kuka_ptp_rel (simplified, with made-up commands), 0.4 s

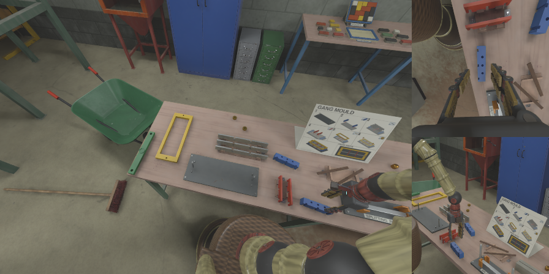R joints 43 5 32 114 1 29 50, 344 -288 135, 0 0 -100, 100 -5 0, 56. Torso joints 307. Base. Camera 42 208 925, 51 16 -85, 30 -95 0

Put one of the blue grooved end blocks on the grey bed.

PTP_REL {A1 0.05, A2 0.11, A3 0.10, A4 -0.16, A5 0.00, A6 -0.04, A7 -0.05}
SET_torso({t1 -30.5})
